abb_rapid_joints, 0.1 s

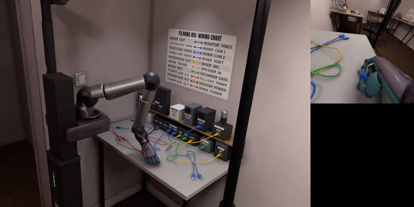R joints 44 73 20 117 57 -64 32, 359 -257 -3, 35 -20 -91, -48 -87 0, 0, tips 18 35 104, 22 53 104, 6 44 70, -10 40 63, -21 39 57. Torso joints 786. Base. Camera -594 -1186 858, 66 67 -34, 72 -69 5
MoveAbsJ [43.8,72.6,20.0,117.2,57.2,-64.0,31.9], vmax, fine, tool0;
g_MoveTo 0.0;
Set_thumb [18.1,35.4,103.8];
Set_index [22.0,52.6,103.7];
Set_middle [6.5,44.2,70.0];
Set_ring [-9.9,40.1,62.8];
Set_little [-20.9,39.3,56.7];
Set_torso [786.4];
Set_base [0.0,0.0,0.0];

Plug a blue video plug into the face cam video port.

Set_thumb [18.1,38.4,103.8];
Set_index [20.0,50.6,104.7];
Set_middle [6.5,44.2,67.0];
Set_ring [-9.9,40.2,60.4];
Set_little [-20.0,39.0,54.4];
